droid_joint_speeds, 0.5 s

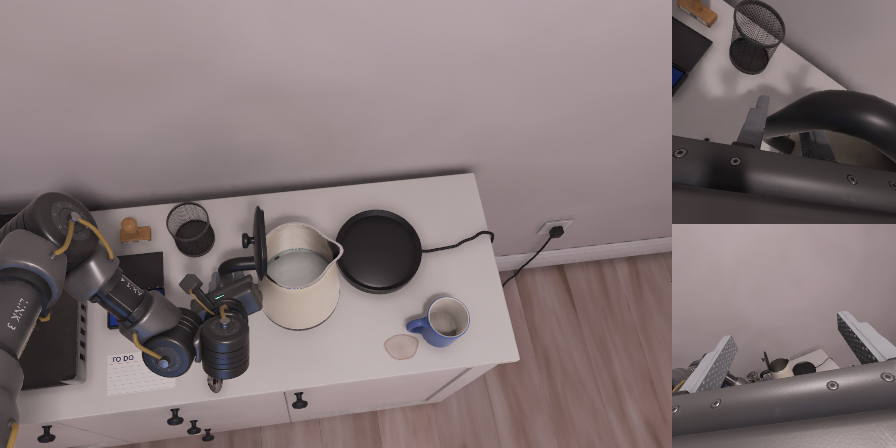R joints 95 17 -37 129 -65 -20 -51, 406 71 1590, 31 95 -7, 95 -31 2, 110. L joints 2 64 -55 109 49 -102 -64, 304 606 951, -1 76 -65, 94 23 26, 33. Torso joints 932. Camera 402 237 2021, 9 38 -92, 99 -13 4

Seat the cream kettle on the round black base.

[-0.01, 0.01, 0.00, 0.00, 0.00, 0.00, -0.01, 0.00, -0.02, -0.39, 0.77, -0.61, 0.15, 0.15, -0.87, 1.00, 0.000]
